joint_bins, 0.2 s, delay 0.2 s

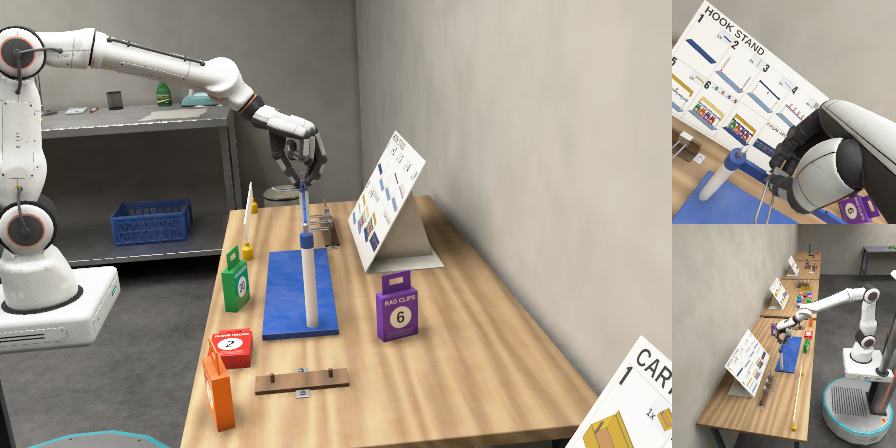R joints -14 1 107 -31 36 22, 659 129 229, 11 -1 -99, 99 -3 11, 6, tips 22 53 176, 34 80 178, 10 81 178, -14 61 79, -31 59 72. Torso joints 403. Base. Camera 607 -1439 616, 8 95 -31, 99 -10 -5

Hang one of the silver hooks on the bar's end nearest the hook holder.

128 128 131 126 124 132 0 128 128 128 128 128 128 128 128 128 128 128 128 128 128 128 128 128 128 128
